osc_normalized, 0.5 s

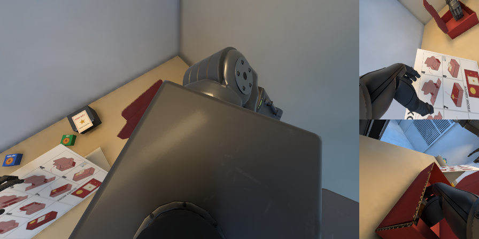R 181 -256 798, 15 3 -99, 28 96 7, 67, tips 12 -1 105, 17 79 106, 3 79 105, -10 79 103, -22 79 90. L 506 219 1063, 24 6 -97, -24 97 0, 67, tips 13 1 104, 18 -79 105, 3 -79 105, -11 -80 102, -23 -79 90. Base. Head -66 68. Camera 74 -52 1488, 15 -34 -93, -91 -40 0

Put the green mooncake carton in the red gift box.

[-0.018, 0.016, 0.467, 0.000, 0.000, 0.000, -0.67, 0.000, 0.000, 0.000, 0.000, 0.000, 0.000, 0.000, 0.000, 0.000, 0.000, 0.000, 0.000, 0.000, 0.000, 0.000, 0.000, 0.000, 0.000, 0.000, 0.000, 0.000, -0.68, 0.000, 0.000, 0.000, 0.000, 0.000, 0.000, 0.000, 0.000, 0.000, 0.000, 0.000, 0.000, 0.000, 0.000, 0.000, 0.000, 0.000, 0.000, 0.000, 0.000]
